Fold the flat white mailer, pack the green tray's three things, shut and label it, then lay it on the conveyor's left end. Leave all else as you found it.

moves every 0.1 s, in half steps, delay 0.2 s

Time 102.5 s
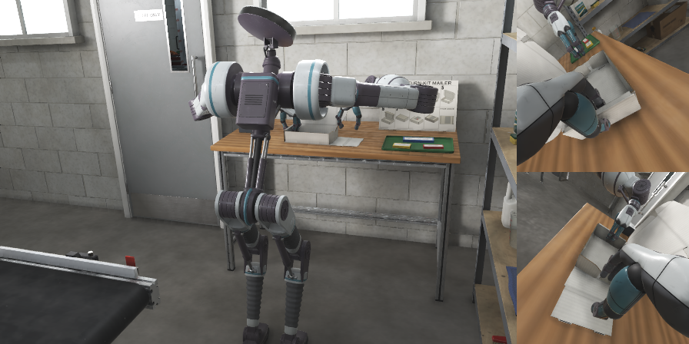C518 R617642865496600502413496548059t522519653i530597655m506600654e672587747 L539653901502600499408502540008t522457652i530429654m506428654e422606856

R487534507t500508500i500494500m500489500 Lt502476491i499515494m500510496
R487534507t500509500i500495500m500491500
R487534507t500502500i500496500m500496500 L501500503500502500500
R490530505t500502500m500497500
R490526505i500499500m500500501e496506507
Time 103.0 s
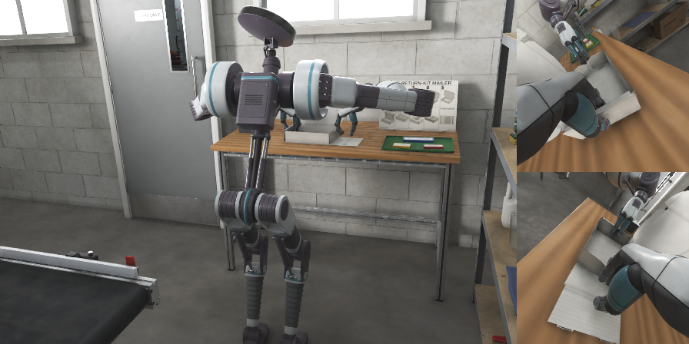C518 R613652867497600502413496548032t522531653i530585655m506584654e670591750 L539653901502600499408502540007t522456652i530429653m506429654e423606856

R492524504t500508499i500495499m500497500e498500506
R493520502t501517496i500490497m500494498e498502506
R494518500t501520495i500487497m500492498e497510503
R495516503t500495501i500504501m500502500 L503492499501500503500
R495516503t499488503 L505480497504500508500
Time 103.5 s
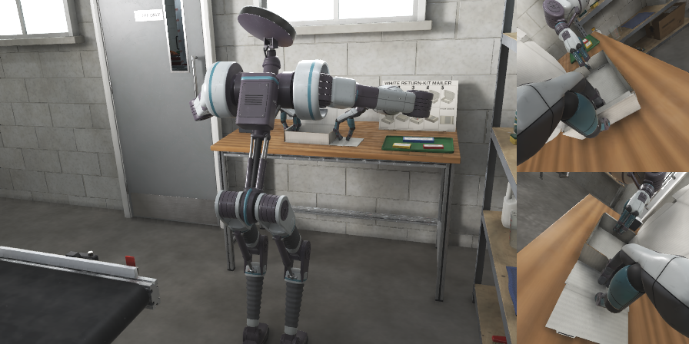C518 R611658868497600502413496548014t522542651i530575653m506579653e669593752 L540653901502600499409502541007t522456652i530429653m506429654e423606856

R497510501 L515454492507500517500
Rt498487503i500506501 L526428489513500527500e542436532
Rt499486504i500504501 L538412485515500534500
R505514497t499485504 L546410481516500536500
R505514497t499484504i500503501 L551414478516500536500
